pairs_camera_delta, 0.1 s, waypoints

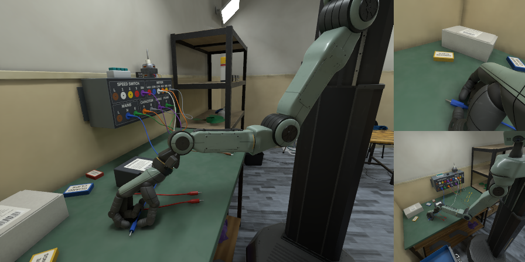R -167 259 469, 2 98 -17, -100 3 1, 7, tips 22 38 129, 24 76 131, 8 52 89, -13 48 80. Base. Camera 1173, -3 -96 -28

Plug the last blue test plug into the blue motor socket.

rotation rx=+0.1 ry=+0.1 rz=+0.0 grip=+1 thumb thumb_x=+0 thumb_y=-1 thumb_z=+1 index index_x=+0 index_y=-2 index_z=+0 middle middle_x=+0 middle_y=+0 middle_z=+0 ring ring_x=+0 ring_y=+0 ring_z=+0 | base forward=+0 left=+0 turn_left=+0.0
